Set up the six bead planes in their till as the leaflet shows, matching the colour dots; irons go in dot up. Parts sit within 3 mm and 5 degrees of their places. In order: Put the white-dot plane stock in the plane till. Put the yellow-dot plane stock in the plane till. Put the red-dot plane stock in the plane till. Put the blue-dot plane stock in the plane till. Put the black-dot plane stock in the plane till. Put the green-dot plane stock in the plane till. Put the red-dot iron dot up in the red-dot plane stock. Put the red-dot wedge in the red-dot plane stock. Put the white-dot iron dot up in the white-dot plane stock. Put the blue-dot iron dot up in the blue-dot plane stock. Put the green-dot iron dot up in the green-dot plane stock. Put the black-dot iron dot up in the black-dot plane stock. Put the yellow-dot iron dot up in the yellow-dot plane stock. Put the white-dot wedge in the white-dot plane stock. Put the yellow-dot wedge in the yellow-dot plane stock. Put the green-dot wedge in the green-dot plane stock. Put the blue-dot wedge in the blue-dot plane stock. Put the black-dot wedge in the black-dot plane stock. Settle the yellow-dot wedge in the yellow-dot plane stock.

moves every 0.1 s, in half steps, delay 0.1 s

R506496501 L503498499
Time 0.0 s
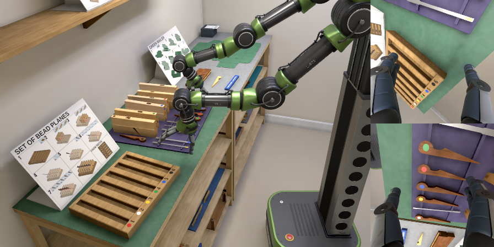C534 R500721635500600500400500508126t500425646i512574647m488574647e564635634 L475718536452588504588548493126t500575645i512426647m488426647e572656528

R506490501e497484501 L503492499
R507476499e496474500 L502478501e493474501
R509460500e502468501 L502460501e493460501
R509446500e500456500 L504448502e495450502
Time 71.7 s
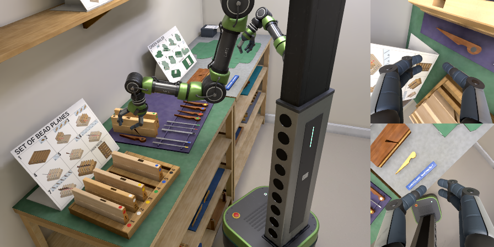C534 R578688721485594531589500545022t500480646i512519647m488519647e629669637 L416709574442581510582557511040t500529645i512472646m488472646e518666564

L485484568548424471500
L484482565541424466500
L487480564535424461500
L490480563529424458500
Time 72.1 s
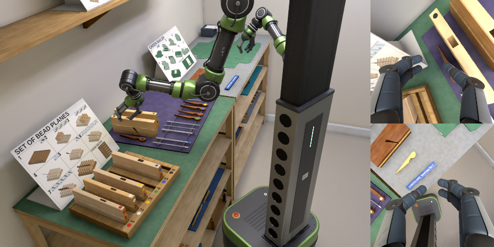C534 R578688721485594530589500545022t500480646i512519647m488519647e629669637 L413707587453588508572533561040t500529645i512472646m488472646e511663566

L490482561523424458500
L491488555518428460500
L494510543511444470500
L498532530505462483500
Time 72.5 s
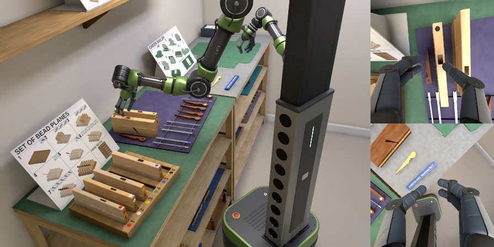C534 R578688721485594531589500545022t500480646i512519647m488519647e629669637 L411705597474597504542508590040t500529645i512472646m488472646e503660569

L502532516503480493500
L502516505
hold
hold
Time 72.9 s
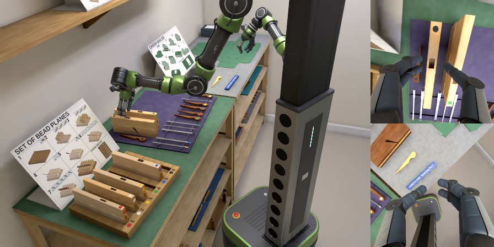C534 R578688721485594530589500545022t500480646i512519647m488519647e629669637 L411709600479598503531504595040t500529645i512472646m488472646e502659569

hold
L521512492
L537524486
L547534482
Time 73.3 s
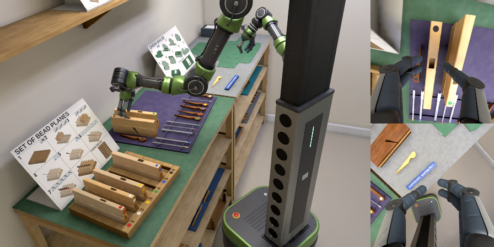C534 R578688721485594530589500545022t500480646i512519647m488519647e629669637 L412711600479598503531504595040t500529645i512472646m488472646e505661569

L540534483
L527536488500502500500
L513534495
L505522498
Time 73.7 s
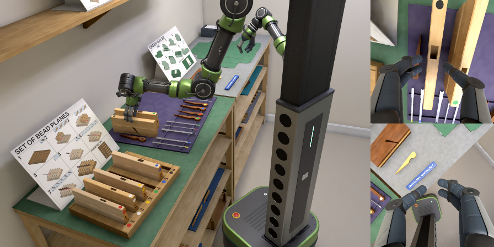C534 R578688721485594531589500545022t500480646i512519647m488519647e629669637 L419717597479598503531504595040t500529645i512472646m488472646e510663567

hold
L503502499
hold
hold
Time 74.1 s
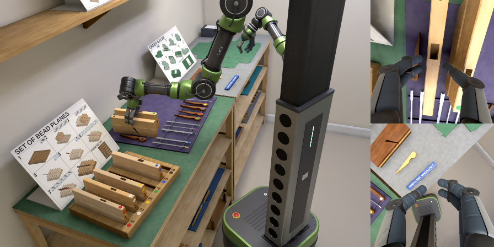C534 R578688721485594530589500545022t500480646i512519647m488519647e629669637 L419719597479598503532504595040t500529645i512472646m488472646e511663567

hold
Lt500496500i500504500m500503500
Lt500495500i500505500m500504500
hold
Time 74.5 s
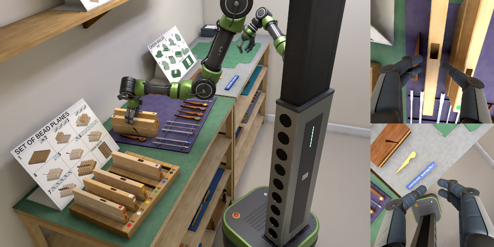C534 R578688721485594530589500545022t500480646i512519647m488519647e629669637 L419719597479598503532504595037t500527645i512474646m488474646e511663567

Lt500495500i500505500m500504500
Lt500495500i500505500m500504500
Lt500495500m500504500
Lt500495500i500505500m500504500
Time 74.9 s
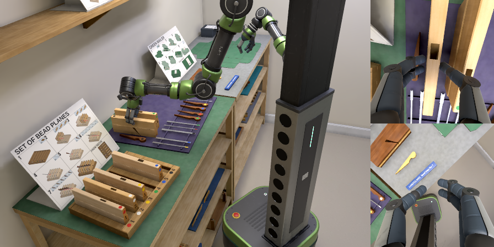C534 R578688721485594530589500545022t500480646i512519647m488519647e629669637 L419719597479598503532504595025t500521645i512480646m488479646e511663567

Lt500501500i500505500m500504500
Li500500501m500504501
Li500499500m500504501
Lt500498499i500502499m500499500
Lt500490497i500508497m500506497
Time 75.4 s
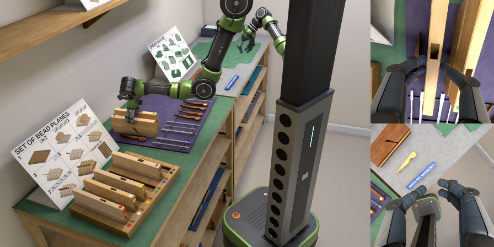C534 R578688721485594531589500545022t500480646i512519647m488519647e629669637 L419720597479598503532504595021t500521645i512482646m488482647e511663567

Lt500482493i500515495m500512495
Lt500477490i500518493m500517493
L503492499t500479491
L503464499
L503428499
L502392501
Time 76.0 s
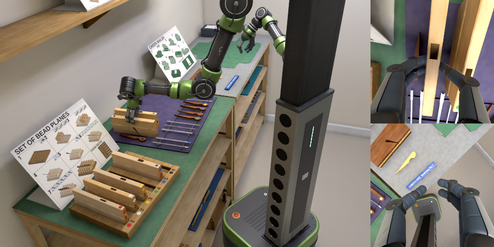C534 R578688721485594531589500545022t500480646i512519647m488519647e629669637 L419717597479598503532504595019t500519644i512483646m488483646e511663567

L505374498497500501500
L515380491487506505500
L526402481475512513500
L543444467462526527500
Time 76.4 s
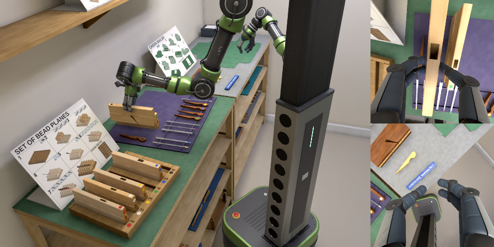C534 R578688721485594531589500545022t500480646i512519647m488519647e629669637 L420697596477597499533509594019t500519644i512483646m488483646e510663568

L553480454455538537500
L561504446458554541500
L559512441464564541500
L555514439473572536500
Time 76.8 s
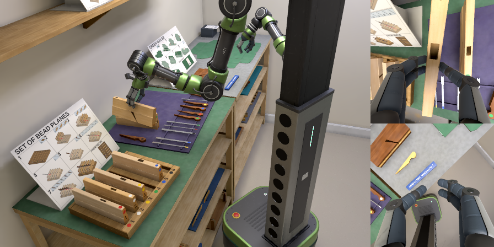C534 R578688721485594530589500545022t500480646i512519647m488519647e629669637 L426693589458589485547536581019t500519644i512483646m488483646e522666567

L550518437477576532500
L543518438482580527500
L537520440483582523500
L531520439482582521500
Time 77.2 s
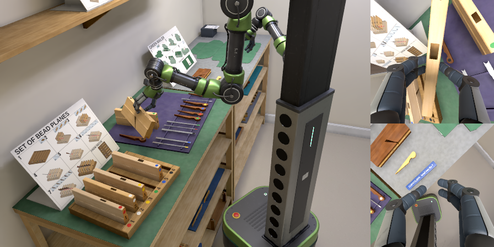C534 R578688721485594530589500545022t500480646i512519647m488519647e629669637 L435697577434575501569559542018t500519644i512483646m488483646e544669563

L527522440483582519500
L523522438482584516500
L520522439481584513500
L516520439480584511500
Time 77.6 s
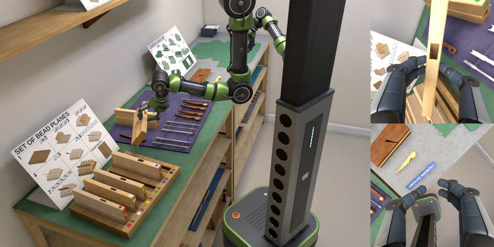C534 R578688721485594530589500545022t500480646i512519647m488519647e629669637 L439700568433570525573568504018t500519644i512483646m488483646e547669564

L511518439479584508500i500518493m500515494
L507516440478584506500
L503516443477584503500
L499514443477584497500
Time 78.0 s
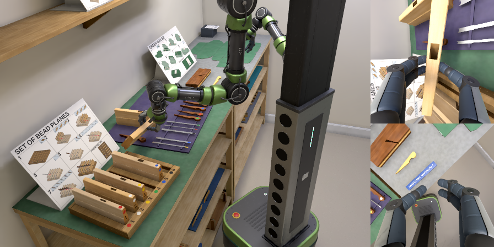C534 R578688721485594530589500545022t500480646i512519647m488519647e629669637 L441705557452572550557569456018t500519644i512483646m488483646e538669561

L496510444477582492500
L492504444476582490500
L491500446476582485500
L489492449474580480500
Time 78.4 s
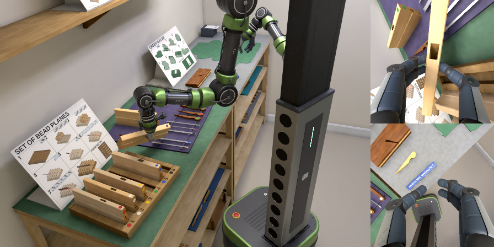C534 R578688721485594530589500545022t500480646i512519647m488519647e629669637 L441707547483581557528559424018t500519644i512483646m488483646e523667556

L490486452471578476500
L492474453466574474500
L494466454461572474500
L495452456452566481500
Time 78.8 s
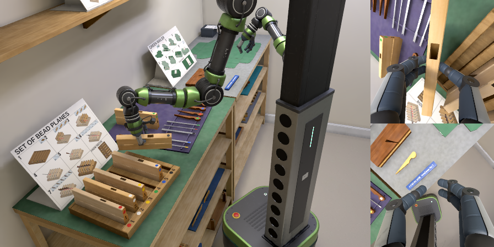C534 R577688721485594531589500545022t500480646i512519647m488519647e629669637 L440706538520589540495541409018t500519644i512483646m488483646e510663554

L498448460447560492500
L503464464451550502500i500519492
L505494469461540509500
L505532478476528509500
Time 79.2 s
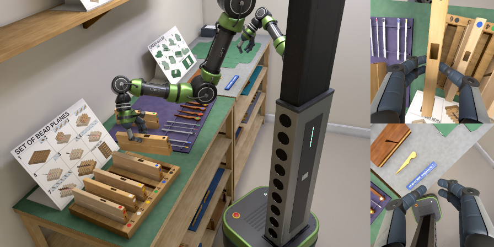C534 R578688721485594531589500545022t500480646i512519647m488519647e629669637 L439699530533595502464514408018t500519644i512483646m488483646e512663558

L502552486489518506500
L501544492
L502522496
L503504499502500501500
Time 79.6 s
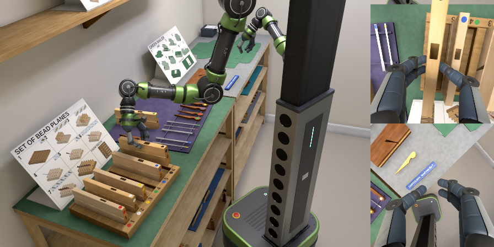C534 R578688721485594531589500545022t500480646i512519647m488519647e629669637 L439706527529595491454506412018t500519644i512483646m488483646e515665559

hold
hold
hold
hold
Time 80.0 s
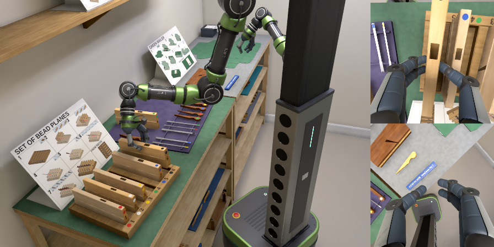C534 R578688721485594531589500545022t500480646i512519647m488519647e629669637 L439707527529595492454507412018t500519644i512483646m488483646e516665559

L503498503498500499500
L504502506496498498500
L504506506
L503508503
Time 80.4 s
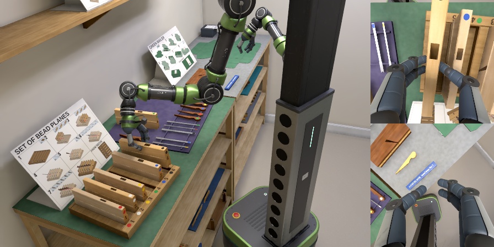C534 R578688721485594531589500545022t500480646i512519647m488519647e629669637 L439708528530595491454506411018t500519644i512483646m488483646e516665559

L499510502
L497512501
L497516503
L497518503
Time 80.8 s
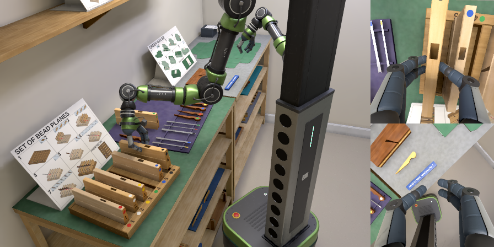C534 R578688721485594531589500545022t500480646i512519647m488519647e629669637 L438711528530595491455506411018t500519644i512483646m488483646e515665560

L496516505
L493508506
L496504505501500503500
L499502502503500503500
